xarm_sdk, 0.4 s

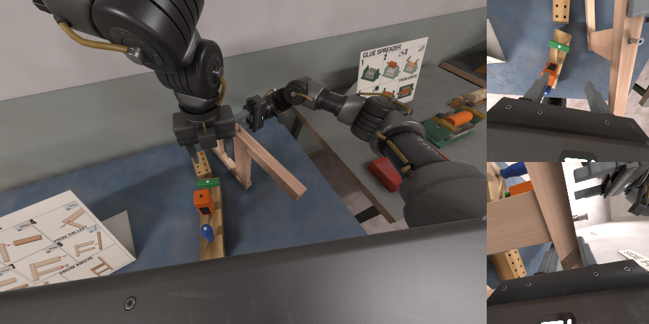R 512 -27 274, -50 87 0, 0 0 100, 36. L 375 31 323, 0 0 -100, 10 -99 0, 68. Base. Camera 120 -9 657, 56 -8 -83, -14 -99 0
right.set_servo_cartesian([512.2, -26.9, 273.7, 90.1, 0.1, -150.2])
right.set_gripper_position(276)
left.set_servo_cartesian([375.3, 30.7, 323.0, -179.9, -0.1, 5.8])
left.set_gripper_position(528)
base.move(0.0, 0.0, 0.0)

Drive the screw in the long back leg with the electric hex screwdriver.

right.set_servo_cartesian([512.3, -27.0, 271.5, 89.9, -0.5, -150.2])
right.set_gripper_position(199)
left.set_servo_cartesian([321.9, 73.7, 260.0, -179.9, 0.2, 0.2])
base.move(-0.2, 0.0, 0.0)
